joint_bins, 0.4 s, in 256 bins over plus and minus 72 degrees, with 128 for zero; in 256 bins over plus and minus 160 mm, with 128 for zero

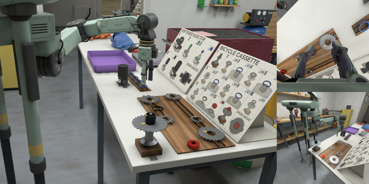R joints -40 97 74 116 -103 -100 -15, 628 -139 922, 1 -3 -100, 89 46 0, 55. Torso joints 618. Base. Camera -237 -908 1322, 68 63 -37, 70 -72 5

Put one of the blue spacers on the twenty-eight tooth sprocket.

121 128 134 116 131 130 177 117 127 128 128 128
